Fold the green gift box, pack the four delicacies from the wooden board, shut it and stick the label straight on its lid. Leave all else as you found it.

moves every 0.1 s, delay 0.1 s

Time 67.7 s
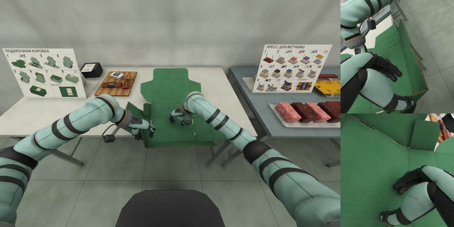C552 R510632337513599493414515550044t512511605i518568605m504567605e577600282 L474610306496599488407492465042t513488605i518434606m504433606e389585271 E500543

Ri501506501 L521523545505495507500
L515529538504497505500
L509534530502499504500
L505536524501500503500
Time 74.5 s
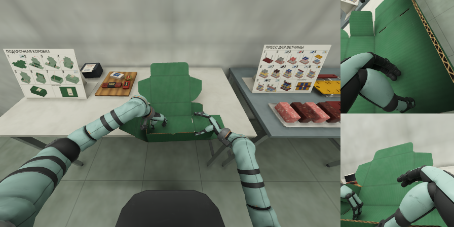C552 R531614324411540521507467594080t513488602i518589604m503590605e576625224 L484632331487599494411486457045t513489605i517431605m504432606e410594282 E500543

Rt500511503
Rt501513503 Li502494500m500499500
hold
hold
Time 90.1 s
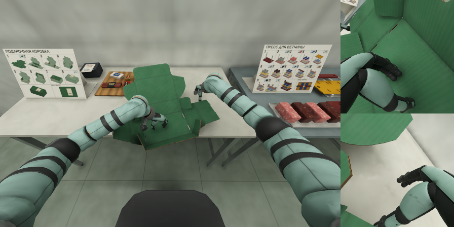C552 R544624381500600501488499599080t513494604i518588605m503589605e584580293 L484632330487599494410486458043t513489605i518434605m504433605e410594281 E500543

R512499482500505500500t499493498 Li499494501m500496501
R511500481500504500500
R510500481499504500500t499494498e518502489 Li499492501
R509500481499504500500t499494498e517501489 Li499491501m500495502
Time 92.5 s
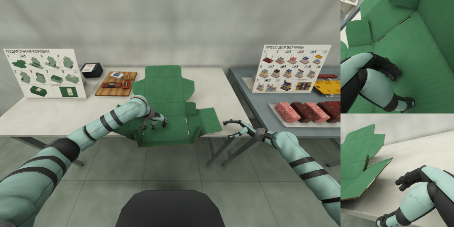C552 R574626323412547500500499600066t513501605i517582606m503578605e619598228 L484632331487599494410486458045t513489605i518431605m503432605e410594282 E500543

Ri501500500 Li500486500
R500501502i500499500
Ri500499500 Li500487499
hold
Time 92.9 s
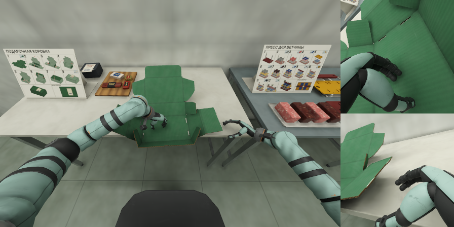C552 R574627323412547500500500600066t513500604i517579605m503578605e619598229 L484632331487599494410486458045t513489605i518431606m503432606e410594282 E500543

Rt500502500m500499500 Lm501495501
R491499506500499500500t500504500i500498500
R480498513500497500500t500501500i500499500 Li500488499m501495501
R475498517500496500500t500504500i500498500m500499500 Li499488499
R473498517500496500500t500514500i500491501m500495500
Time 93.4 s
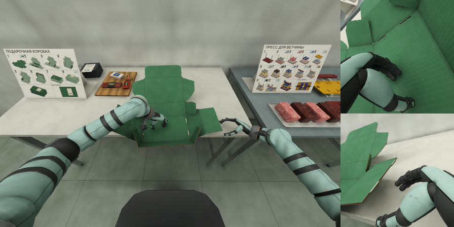C552 R568627327412547497497500600063t513502604i517578605m503578605e618599232 L483632331487599494411486458045t513489605i518431605m503432605e410594282 E500543

R472497512t500503500i500497500m500497500 Li499489500
R472497506500499500500t500507500i500495500m500497500
R471497502t500498500i500502499m500499500
R471497501t500501500i500501500 Li498489500
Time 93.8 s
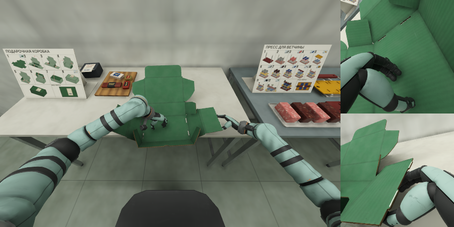C552 R556626331412547494493500600050t513510605i517572606m504574605e615601239 L484632331487599494411486458045t513489605i518431605m503432605e410594282 E500543

R471496500t500512499i500493500m500495500
R471494499t501524495i500484499m500491499 Li498490501m501495502
R471493498t502529492i500480497m500489498e496502507
R470492498t503527490i500479495m500486497e495503508
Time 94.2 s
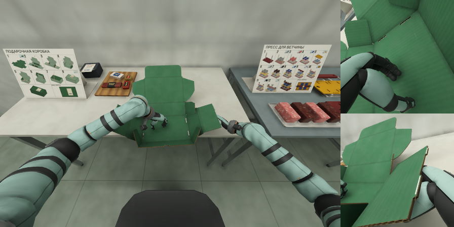C552 R543624330412547494494500600026t513526602i517562605m504567605e614601243 L484632331487599494410486458045t513489605i518432605m503432605e410594282 E500543

R470492498t499483504i500505501m500498501e494503509 Lm501496501
R470492498i500509503m500500502e492505509
R469494498t498477506i500515503m500503502 Lm500497501
R469497499t499494501i501508501m500499500
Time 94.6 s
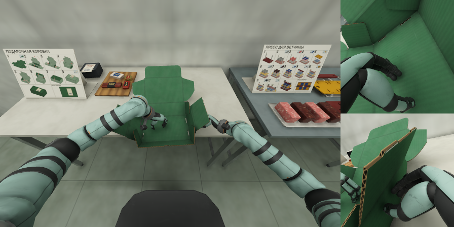C552 R530621329412547495494499600027t513520604i517558605m504562605e611603246 L484632331487599494410486458045t513489605i517432606m504431606e410594282 E500543

R468501500t500499500i501509501m500501500 Li499489499
R468504500t500501500i501506501m500499500
R476504499t501498500i501507500m500502500 Li500489499m500498500
Ri500500499
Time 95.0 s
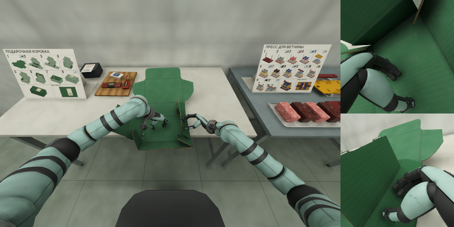C552 R518621328412547495494499600034t511517605i518567606m503560604e603608250 L483632330487599494410486458044t513489605i517433605m504432605e410594282 E500543

R510503495498500500500t502497500i500498500m500505502
R536503489495500500500t501497500i500497500m500506502
R552501483493499499500m500505501e539471478
R555499478492499498500m500501500 Li501491501m499497502
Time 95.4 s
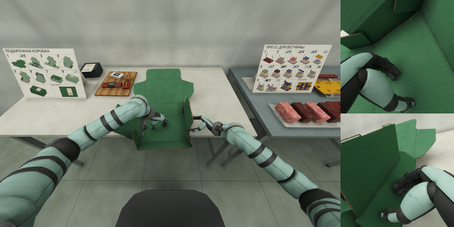C552 R528622325412547493494504600038t513514605i518565606m503565606e609605246 L484632330487599494410486458046t513489605i517430604m504432605e410594282 E500543

R544496467489499497500 Li501493501
R528494454485499494500t500499500i500501500 Li501494501
R516490448483497490500 Li501496501
R508486449483495487500 Li501497501
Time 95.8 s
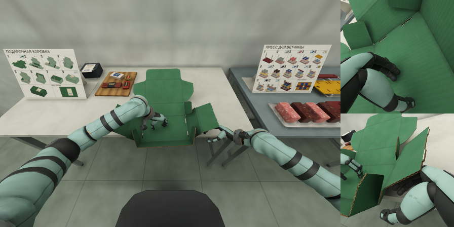C552 R544620308416551483494522597039t513513604i518565605m504566606e624590235 L484632331487599494410486458047t513489605i517427605m504432606e410594282 E500543

R492478461485492480500t500496500i500504500m500504500e515455518 Li501499501
R474471477488489473500t500499500i500501500m500501500e501471553 Li502500501m500497500
R461471492493488471500t500494500i500506500m500506500e481488582 Li502501501
R451473503498487471500t500494500i500504500m500506500e459497601 Li502502501
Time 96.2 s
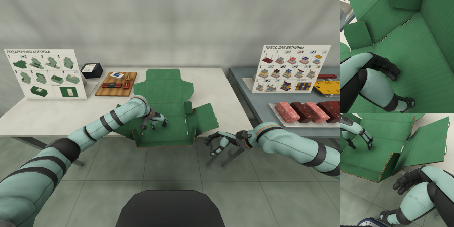C552 R538611293439570463494543590044t513511604i518568605m503568606e630572243 L484632331488599494411486457047t513489605i517428606m503431606e410594282 E500543

R447483509506487471500i500505500e439497602
R447498512514489472500t500495500i500504500m500504500e426494588 Li501502500m500499500
R450510513521491474500t500496500i500505500m500504500e421495569 Li501502500
R454518513525492476500t500491500i500509500m500509500e419497551 Li500503500m499500500
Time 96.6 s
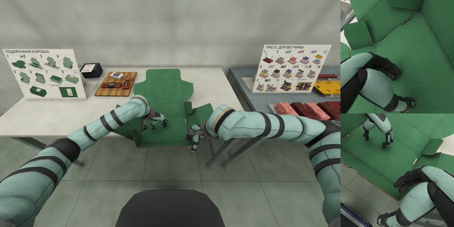C552 R518609296480592467495533594057t513505605i518574606m503574606e606571284 L484632331488599494411486457047t513489605i518429605m504430605e410594281 E500543

R467515510520495483500t500487499i499510500m500513500 Li500504501
R486506504509498493500t500488498i499509499m500512499 Li500505501m500501500
Ri500508499
Li500507500m500502500
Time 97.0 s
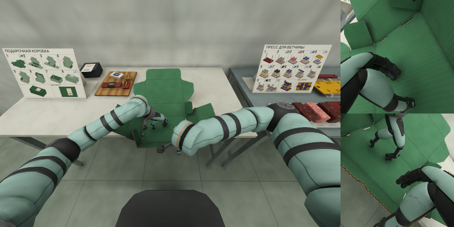C552 R508614300501599488494512599080t513492603i517585605m503588605e582569298 L484632330488599494410487457047t513489605i518428605m503431605e411594281 E500543

R501499501500500500500t500498500
Li501508500m500501500
hold
Li501508501
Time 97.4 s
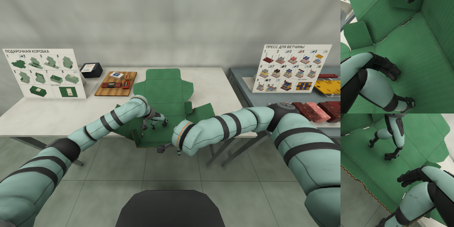C552 R507614300501599488494512599080t513489603i518589604m503589605e581569298 L484632330488599494411486457046t513489605i518429605m503432605e410594281 E500543

R500501500503500500500 Li500509501
R503509501512500501500 Li500510501
R504515502521500501500
R501518502525501501500 Li500511500
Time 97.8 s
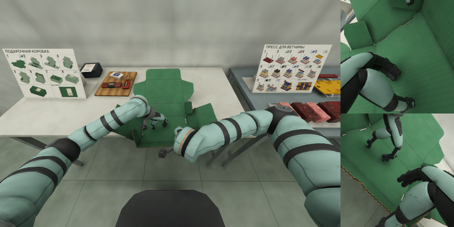C552 R509617301500600500494500600080t513489603i518589604m503589605e582571297 L484632330488599494411487457046t513489605i518430606m503432605e410594281 E500543

R496517503525501502500e493536487
R493513508522500502500e495534485 Li500511500
R494509513517500501500e498521490 Li500512500
R496500518e501502498
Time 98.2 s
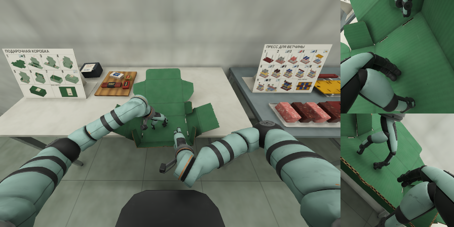C552 R507623305498594534495466594080t513489603i518589604m503589605e580584292 L484632330488599494411487457045t513489604i518430606m503432605e410594281 E500543

R498494522499500500500 Li501512499
R498492525488500499500 Li501513499
R498495523479500498500
R497502515475500499500t500501500 Li500513499
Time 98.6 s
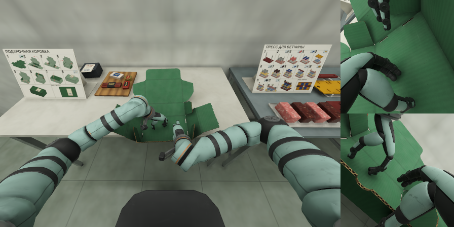C552 R506622314499596526495473596080t513489603i518589604m503589605e580580294 L484632331488599494411487457045t513489605i518431605m503432605e410594281 E500543

R497509507474500499500e502483506 Li500514499
R498512502474500499500e500489504
R498513502475500499500e498495502
R497511503477500499500t500502501 Li500514499
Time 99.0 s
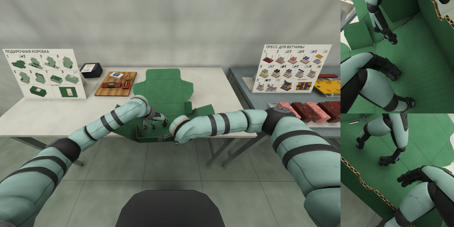C552 R506626316501599488495512599080t513488603i518589604m503589605e581572297 L484632331488599494411486457045t513489605i518431605m503432605e410594281 E500543

R498510503481500499500
R499513501488500499500 Li500513499
R500515499495500499500t502506502 Li500508499
R500515499498500499500t503508503 Li500502500m501502502
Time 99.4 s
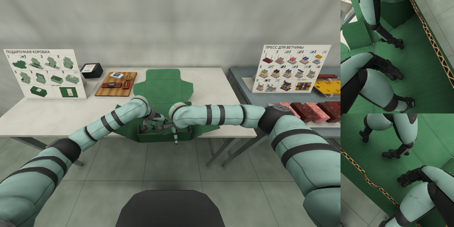C552 R505629316501594465494535593080t511483601i518589604m503589605e580571299 L484633331487599494411486457040t513489605i518443604m503430603e410594282 E500543

Rt502510504m500500501 Li500493501m501503503
Rt502509503 Li500489501m502504503
Rt502512503 Li500489501m502505504
Rt502514505m501500501 L496506500t500502500i500487501m502503504
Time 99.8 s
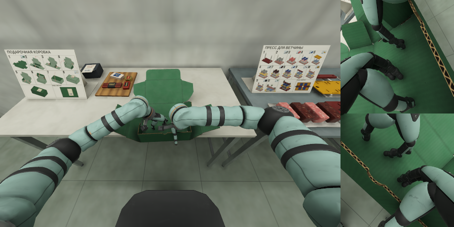C551 R505629317501594466494534594080t513482600i518589604m503590605e580572299 L484633331486599495411485457041t513489605i518440605m503430604e410594283 E500543

Rt501517506 L494487501t500505500i500483500m502499503
Rt502518506m501499501 L490467504497500501500t500502500i500489499m501501502e491482509
Rt501514504 L479455506497497499500t500507500i500493499m500494499e482476507
L468454505496494497500t500503500i500501500m499497498e473474500
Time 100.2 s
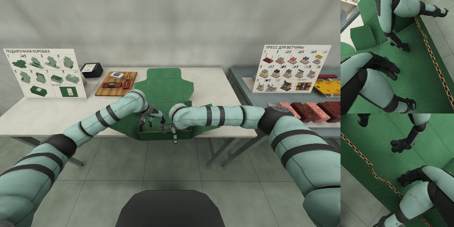C552 R506629317501594467494533594080t514492604i518589604m504590605e580572298 L481623331486599493411484457052t512492605i518425605m505431607e409590284 E500543

Rt499508502m500499502 L458457505495492494500t500507500i500497501m499492499e467475493
L452460505494490493500t500502500i500501501m499497499e465476486
Rt499505501 L448465505493488492500t500507500i500495500m500492500
Rt499504501 L445471505493487491500t500504500i500498500m500496500
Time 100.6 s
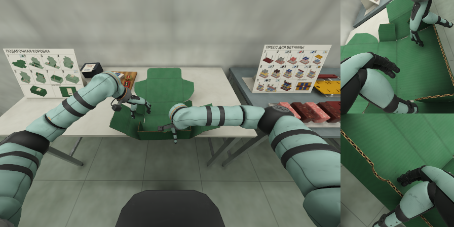C552 R506629317501595468494532594080t514494605i518589604m504591605e580572299 L462605333497599485416489446062t512497605i518423606m503424605e395580281 E500543

Rt499503500m500498501 L442480504492486490500t500507500i500494500m500493500
Rt499502500 L439488503491484490500t500503500i500497500m500497500
Rt500501500m500498501 L437494503490482488500t500506499i500494499m500494499e476494468
L442502502489480486500i500496500m500496500
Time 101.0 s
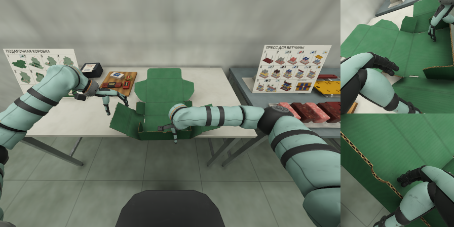C552 R506629317501595468494532594080t513494604i518589604m504589605e580572298 L440597333514596475427493432074t512504605i518417606m503417606e381572269 E500543

Rt500500499 L458519504487475483500t500505499i500496499m500495500
Rt500500499m499500502 L475536506486471481500t500502500i500499500m500498500
L488546507485470480500t501502500i500498500m500498500
L499548509484470480500
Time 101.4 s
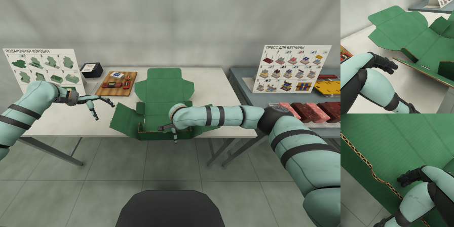C552 R506629317502595468494533594080t513493603i518589604m504588605e581572298 L421607335553579471460493409081t512509604i518413605m503412605e376576257 E500543

Rm499501502 L513544515485470480500
Rt500501500 L526536522486471481500t500498501i500501501m500501500
Rm499502502 L536526528488475484500t500499501m500501500
L542517529490480487500
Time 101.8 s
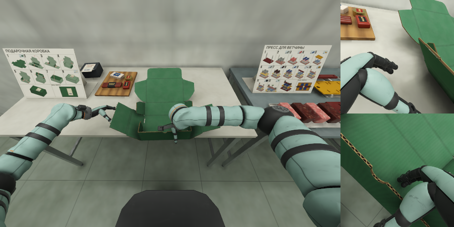C552 R506629317502595468494532594080t513493603i518589604m504588605e581572298 L428624343584553486498477403081t513509604i518413605m503412605e381589253 E500543

L543509520494488493500i500499500
Rm499503502 L541503511498496497500t500501500m500499500
L536501509498500496500i500499500
L531501510496502493500t500501500i500499500
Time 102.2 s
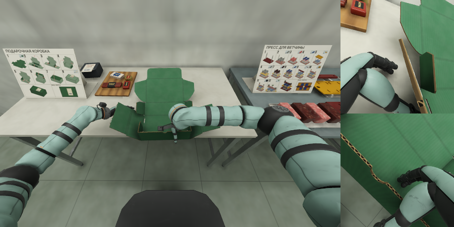C552 R506629317502595468494532595080t513494603i518589604m504588606e580572298 L445627351590542494509469405081t513509604i518412605m503412605e388595260 E500543

Rt501500500m499504501 L526501510494507490500
L523500509494512488500
L521497506496516487500
Rm499505501 L518493501497516487500i500501500
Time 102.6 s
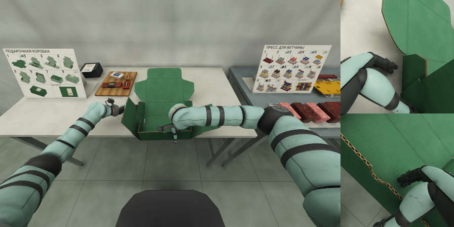C552 R506629317502595468494532595080t514494603i518589604m504588606e581572298 L455627355594526479490461408081t512511603i518412605m503411605e399598269 E500543

L512488492497508487500t501498501i500499500
Rm499506500 L506483485495500488500t501499501
L504483481492496491500t501500500i501497499
Rt499500500m499507500 L504483480489494495500m500499500
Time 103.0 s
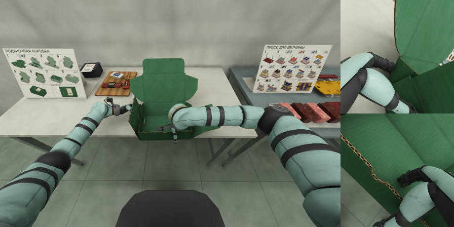C552 R506629317502595468494532595080t514494603i518589604m504588606e581572298 L459622350595507470475459412081t512509604i517412605m503411605e404599272 E500543

L506483480487491502500t501502500i501499500
Rm499507500 L510485482487488509500
L512491487493483513500
Rm499508500 L512496492501480515500i500501500m500508501
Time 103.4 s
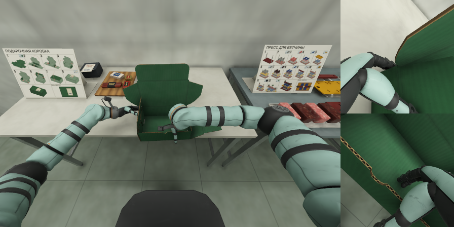C552 R506629317502595468494532595080t513494603i518589604m503588606e581572298 L462616343598509485493443418081t512512603i518410604m503404604e392596262 E500543

Rt501500500 L512500494509485516500t503498501m500509501e484484495
Rm499509499 L511503495515491518500t502495502i500505502m500508502e496500494
L509505496519494519500i500503501m500509501
Rm499510499 L507504497518496518500t498496501m500509501
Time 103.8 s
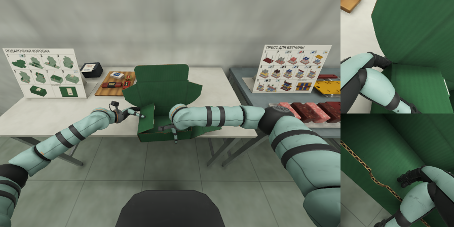C552 R506629317501595468494532595080t512494603i518589604m503588605e581572298 L465617342594533508522459412081t516512603i518408603m504408605e385590259 E500543

Rt502500500 L506503498511498511500t497496501i500506502m500505501
Lt496488503i500510504m500504501
Rm499510500 L505501499t496482504i500514504m500505501
Lt496487503i500510504m500503501
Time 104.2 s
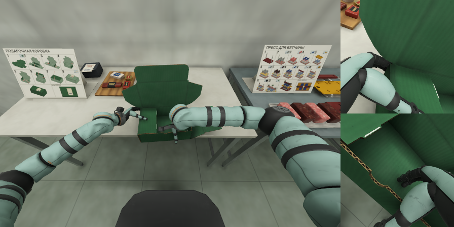C552 R506629317501595468494532595080t513494603i518589604m503589605e581572298 L465618342589543515528473408081t517509604i517409603m504412605e387595256 E500543

L504501499501500502500t496494501i501507502m500501500
Rt502500500m500509499 Lt496498500i501504501
Lt495499500i501504502m500501500
Lt495500500i501503501m500501500
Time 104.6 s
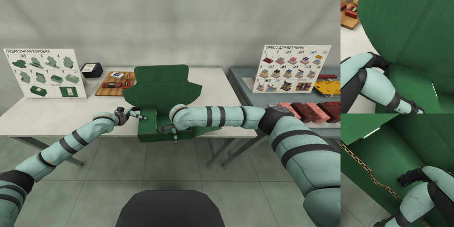C552 R506629317501595469494531595080t513494603i518589604m503591605e581572298 L466618342589544515529473408081t517507604i517410603m504411605e387595257 E500543

Rm500507500 Lt495501500m500500501
Rm500505500
Rm500504501
Rm500503501 Lt496501500i501503502m500501500
Rm501502502
Rm501501502
Lt495501500
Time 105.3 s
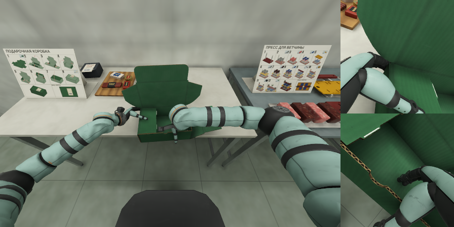C552 R506629317501595469494531595080t513494603i518589604m503593605e581572298 L466618342589544515529473408081t518509604i517407603m504411606e387595257 E500543

Rm501500502 Li500505502
hold
Rm501499502
Rm501498502
hold
Rm501497502
hold
Rm501496502
Rm501495502
hold
Rm501494502
Rm501493503
Rt501500500
Rm501492503
Rm501491503
hold
Rm501490503
hold
Rm501489503
hold
Rt500500501m501488503
Rt500500501m501487503
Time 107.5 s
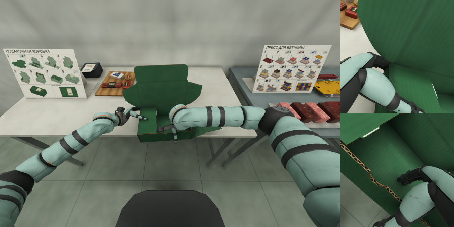C552 R506629317501595469494531595080t513492603i518589604m503593605e581572298 L466618342589544515529473408081t517509604i517407602m504411606e387595256 E500543

Rt500501500
Rm501486503
hold
Rm501485503
Rm501487503
hold
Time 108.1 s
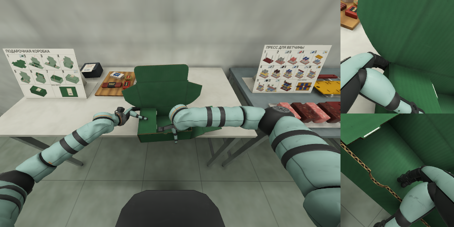C552 R506629317501595469494531595080t513494603i518589604m504587605e581572298 L466618342589544515529473408081t517509604i517407602m504411606e387595256 E500543

Rm501492502
Rm500495502 L503501500501500501500i501505502
Rt501500500m500498501 L499502500499491502500t496501500
Rm500500501 L494502501497478505500
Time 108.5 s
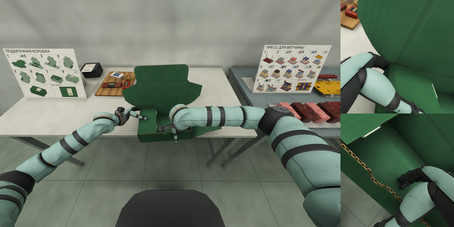C552 R506629317501595468494532594079t513494603i518589604m504582606e581572298 L466618342588544517531473409081t517509604i517407603m504411606e387595256 E500543

Rm500501501 L491501498495470509500t496500500
Rm499502501 L490499493495468512500
Rm499504501 L495495486499478517500t496497501
Rm499505501 L502491480502493523500t496496501e514509502
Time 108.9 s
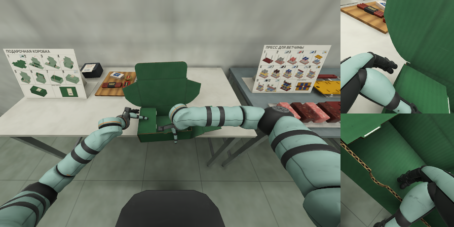C552 R506629317501595467494533594080t513493602i518589604m504583606e580572298 L461618340569556546567475430081t516513603i518411604m504411606e398609252 E500543

Rm499506500 L507490479505506526500t494497501e500498506
Rm499508500 L509490481507515527500e490490508
Rm499509500 L511492486506522525500t492500500
Rm498510500 L512493491503527522500t491499500i500501501m500501500
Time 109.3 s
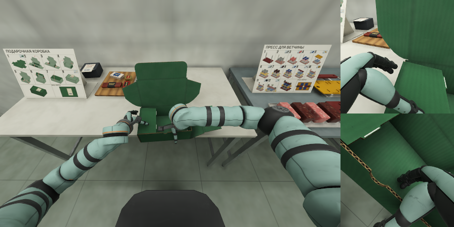C552 R506629317501594467494533594080t513493602i518589604m504584606e580572298 L464614331550574544562505422081t517508604i518411604m504411606e399609254 E500543

Rm498511499 L512497495497530518500
Rm498512499 L511502499491531514500t492500500i500502501m500502500e478460526
Rm498513499 L508503502487532512500e480456526
Rm498514499 L502502504486533510500t495500500m500501500e484457523
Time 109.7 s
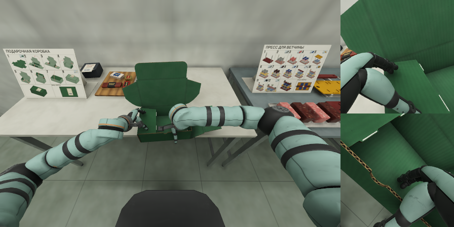C552 R506629317501594467494533594080t513493602i518589604m504584606e580572298 L469613328545588518520509403081t512507604i518414605m504411605e390596262 E500543

Rm498515498 L496501505487534508500t501498501i500501500
Rm498516498 L492500506488534507500t503488503i500507502m499505501
Rm498517498 L491500506494532506500t503476503i499515503m499510501
Rm498518497 L492501505502530505500t503470501i499519502m499513501
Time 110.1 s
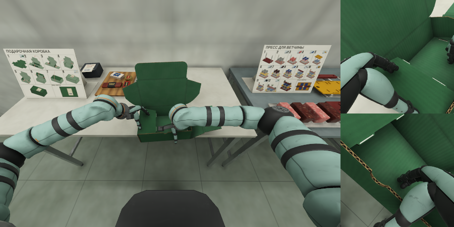C552 R506629317501594467494533594080t513493602i518589604m504584606e581572298 L467613328533593483471493405074t511501606i518418606m505412605e385579271 E500543

Rm498519497 L493504503509527504500t501475499i499516501
Rm498520496 L493507502513523502500t498480497i500510499m499509500
Rm497521496 L494510503515521501500t495482496i500506499m499507500
Rm497521496 L495512505515520501500t493485495i500505497m499510499
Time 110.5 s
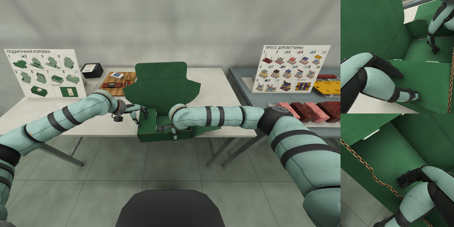C551 R505630317501594467494533594080t514493602i518589604m504586605e580572299 L464613329523596486437503422041t525483607i517437608m504423605e384576272 E500543

Rm498521496 L497515506514517501500t491491497i500501498m500506499e501516490
Rt499497501 L499517507512514500500t487503500i500492499m500501500
Rt499496501m498521495 L500517507509509500500t483515502i501485500m500495501
Lt481520503i501486500m500494501
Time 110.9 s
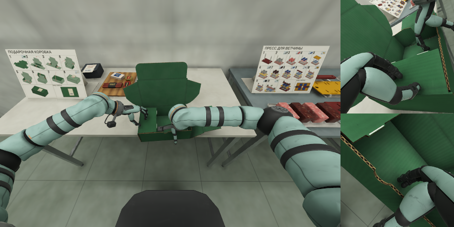C551 R506630317502594467494533594080t513491603i518589604m503588605e580572300 L464614329521598497421515440034t533478602i517435606m504429605e383580270 E500543

Rm499521495 L499517507t478523503m500496500
Lt474525502
Lt471527500
Rm498522494 Lt468529498
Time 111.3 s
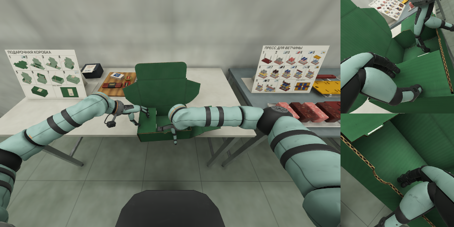C551 R505630317501595467494533594080t513489603i518589604m504588606e579572300 L464613330522598497421516441046t533483603i518424605m504424605e383580270 E500543

Lt466530496
Rm497522494 Lt465528494
Rm497523494 Lt470514493
Lt485496500i500503500m500501501
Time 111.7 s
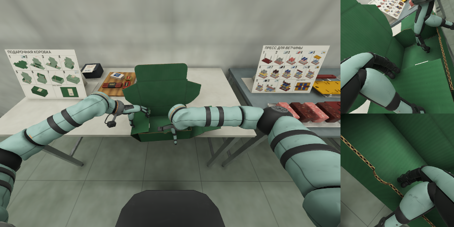C551 R505630317502595467494533594080t513489603i518589604m504588606e580572300 L464613330520598498421515441070t519508603i518424605m503427604e383580270 E500543

Rt499501500m497523493 L497519505505505499500t493477502i499511500m501505501
Rm497523493 L497521505509511498500t497463500i499518499m501509500
Rm497523493 L498524505511513498500t496459499i499518499m501510500
L500527506511513497500t493460498i500517498m500508499
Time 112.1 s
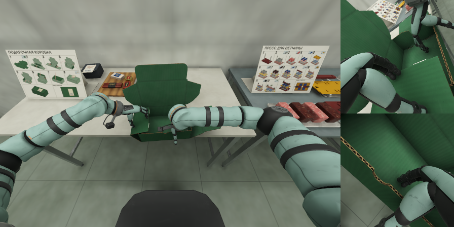C551 R505630317502595467494533594080t512490603i518589604m503589605e580573301 L463613330520598503416519449061t524505603i517431605m504432604e383580269 E500543

R500502506499500500500m498522493 L501503506497498500500t491460496i500515497m500507499
Lt489461495i500514497m500506499
Rt501500500m501508497 Lt495471492i500508498
Rm502496502 Lt497489496
